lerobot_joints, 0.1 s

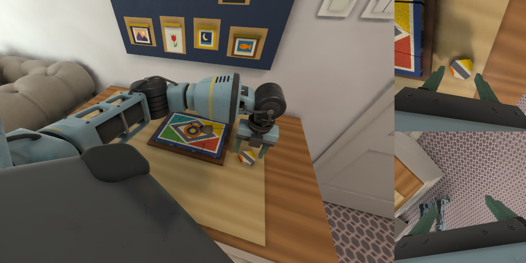R joints 39 122 12 108 126 -96 21, 376 -446 333, 0 0 -100, 0 -100 0, 110. L joints 108 30 -78 92 -102 95 85, 550 138 55, 1 0 -100, 41 -91 1, 69. Torso joints 335. Base. Head 43 46. Camera 197 55 477, 51 48 -71, 68 -73 0
{"right_j1.pos": 38.8, "right_j2.pos": 121.7, "right_j3.pos": 11.5, "right_j4.pos": 107.6, "right_j5.pos": 125.9, "right_j6.pos": -96.5, "right_j7.pos": 21.0, "right_grip.pos": 100, "left_j1.pos": 108.5, "left_j2.pos": 29.9, "left_j3.pos": -78.4, "left_j4.pos": 92.2, "left_j5.pos": -101.8, "left_j6.pos": 94.6, "left_j7.pos": 85.0, "left_grip.pos": 63, "t1.pos": 334.5, "forward.pos": 0.0, "left.pos": 0.0, "turn_left.pos": 0.0, "pan.pos": 42.9, "tilt.pos": 45.6}

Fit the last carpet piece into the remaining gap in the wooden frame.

{"right_j1.pos": 38.8, "right_j2.pos": 121.7, "right_j3.pos": 11.5, "right_j4.pos": 107.5, "right_j5.pos": 125.9, "right_j6.pos": -96.5, "right_j7.pos": 21.0, "right_grip.pos": 100, "left_j1.pos": 108.5, "left_j2.pos": 29.8, "left_j3.pos": -78.5, "left_j4.pos": 92.1, "left_j5.pos": -101.8, "left_j6.pos": 94.6, "left_j7.pos": 84.5, "left_grip.pos": 63, "t1.pos": 334.5, "forward.pos": -0.1, "left.pos": 0.2, "turn_left.pos": 0.0, "pan.pos": 42.9, "tilt.pos": 45.6}
